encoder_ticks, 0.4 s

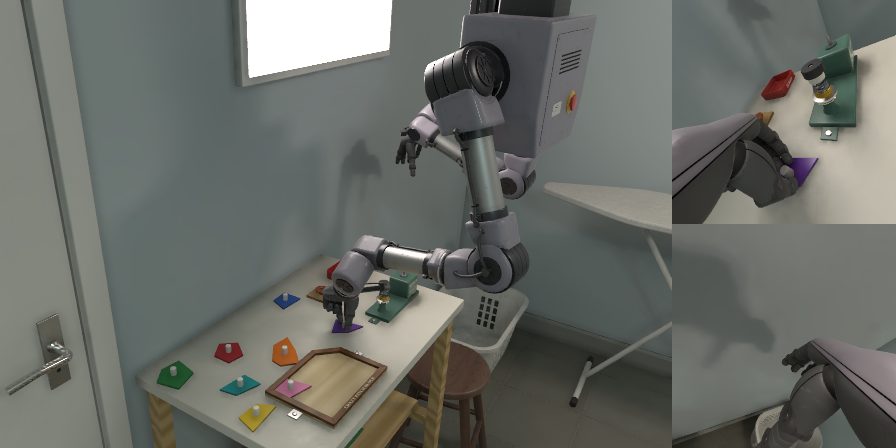R joints 3 12 110 -12 -81 41, 480 -387 1079, 6 1 -100, 78 -62 4, 96, tips 15 -12 123, 26 105 124, 5 106 125, -16 106 122, -40 102 103. L joints -28 4 109 32 -55 -51, 274 217 870, 0 -1 -100, -75 66 -1, 17, tips 15 -31 124, 22 -63 125, 5 -64 125, -11 -40 65, -27 -37 59. Torso joints 666. Base. Camera -421 1202 1671, 55 -73 -41, -80 -61 2
2079,2183,3302,1916,1125,2512,96,15,-12,123,26,105,124,5,106,125,-16,106,122,-40,102,103,1734,2097,3288,2416,1427,1470,17,15,-31,124,22,-63,125,5,-64,125,-11,-40,65,-27,-37,59,666,0,0,2048

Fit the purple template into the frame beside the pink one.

2079,2183,3302,1916,1125,2512,96,15,-12,123,26,105,124,5,106,125,-16,106,122,-40,102,103,1734,2096,3287,2416,1428,1470,10,15,-36,124,22,-59,125,5,-58,125,-11,-39,66,-27,-38,60,666,0,0,2048
